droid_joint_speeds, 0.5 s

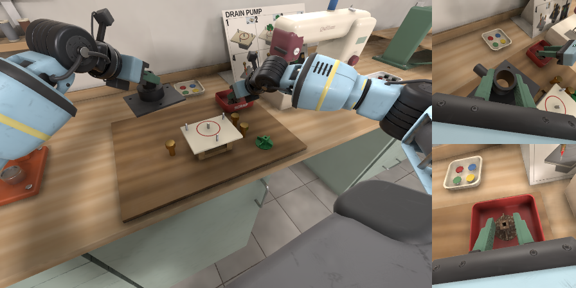R joints 107 59 -82 88 -123 48 39, 698 -396 948, 74 2 -67, 2 -100 -1, 34. L joints 109 2 -58 63 -116 60 3, 693 -108 1080, 50 -62 -60, -78 -63 -1, 35. Torso joints 397. Base. Head -29 45. Camera 189 -39 1304, 63 -34 -70, -48 -88 0

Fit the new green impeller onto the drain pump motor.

[0.10, 0.14, 0.08, 0.24, 0.10, 0.18, -0.03, 0.69, 0.00, 0.00, 0.00, 0.00, 0.00, 0.00, 0.00, 0.76, 0.000, 0.000, 0.000, 0.000, 0.00, 0.00]
